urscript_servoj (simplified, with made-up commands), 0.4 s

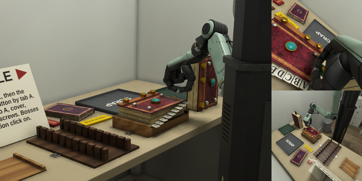R joints 0 -10 137 24 -96 -32, 424 93 110, 0 0 -100, 76 65 0, 2, tips 22 39 129, 25 68 131, 8 53 79, -13 50 70. Torso joints 659. Base. Camera -1107 548 535, 95 -18 -26, -19 -98 1
servoj([0.0084, -0.1759, 2.3847, 0.4108, -1.6797, -0.5559])
rq_move(250)
set_thumb([0.022, 0.039, 0.129])
set_index([0.025, 0.068, 0.131])
set_middle([0.008, 0.053, 0.079])
set_ring([-0.013, 0.050, 0.070])
set_torso([0.659])
set_base([0.000, 0.000, 0.0000])

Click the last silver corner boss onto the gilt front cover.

servoj([-0.0271, -0.2149, 2.3617, 0.3910, -1.6114, -0.5530])
rq_move(255)
set_thumb([0.023, 0.043, 0.127])
set_index([0.025, 0.064, 0.129])
set_middle([0.008, 0.053, 0.080])
set_ring([-0.013, 0.050, 0.071])
